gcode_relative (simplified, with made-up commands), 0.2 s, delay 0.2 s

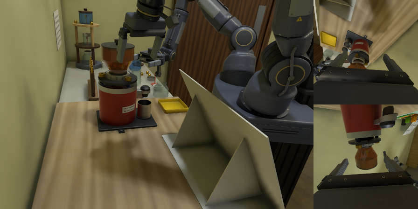R 506 -88 231, 53 85 0, -85 53 0, 110. L 481 180 317, 21 -23 -95, 75 66 0, 110. Base. Camera 406 836 470, 1 -91 -42, -100 -5 7

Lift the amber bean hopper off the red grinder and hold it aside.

T1 G91 G1 X16.4 Y26.7 Z-1.1 A0.1 B0.0 C-0.3 S104.0
T2 G91 G1 X0.0 Y0.7 Z0.2
